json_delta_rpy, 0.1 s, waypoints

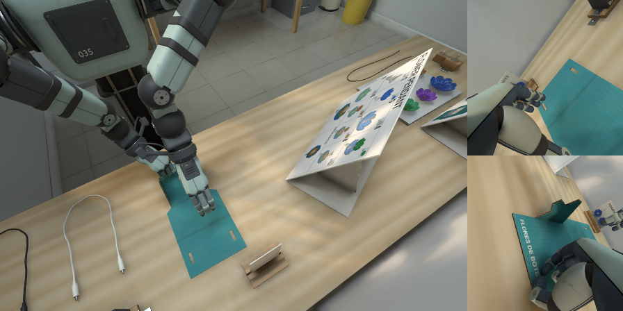R 368 12 0, 1 1 -100, 84 55 2, 0, tips 14 31 90, 15 48 92, 6 36 62, -8 34 56. L 535 62 85, 0 1 -100, -100 1 0, 81, tips 13 10 103, 18 -89 104, 3 -89 105, -11 -90 102. Base. Camera 805 54 608, -52 24 -82, 47 88 -5

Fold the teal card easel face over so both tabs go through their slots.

{"right": {"position": {"x": -0.8, "y": -1.0, "z": -6.4}, "rotation": {"roll": -0.3, "pitch": 0.4, "yaw": -0.1}, "grip": 0.05, "thumb": {"thumb_x": 0.8, "thumb_y": -0.4, "thumb_z": 0.5}, "index": {"index_x": -2.9, "index_y": 10.8, "index_z": 6.8}, "middle": {"middle_x": 0.0, "middle_y": 0.0, "middle_z": 0.1}, "ring": {"ring_x": 0.0, "ring_y": 0.3, "ring_z": -0.4}}, "left": {"position": {"x": 72.2, "y": -17.9, "z": -26.5}, "rotation": {"roll": -0.2, "pitch": 0.2, "yaw": 0.2}, "thumb": {"thumb_x": 0.1, "thumb_y": 0.0, "thumb_z": 0.1}, "index": {"index_x": 0.1, "index_y": 0.0, "index_z": 0.1}, "middle": {"middle_x": 0.5, "middle_y": -0.7, "middle_z": 0.1}, "ring": {"ring_x": 0.0, "ring_y": -0.2, "ring_z": -0.1}}, "base": {"forward": -0.1, "left": -0.9, "turn_left": 0.0}}
